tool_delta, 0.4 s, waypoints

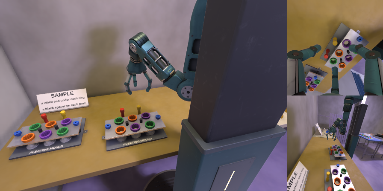R -41 311 632, 0 100 0, 28 0 -96, 85, tips 0 -51 152, 44 25 152, -44 25 152. Base. Camera 511, -2 49 87, 100 3 0

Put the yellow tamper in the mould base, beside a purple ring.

R500500497500501500501t500500500i500500500m500500500 B500500500
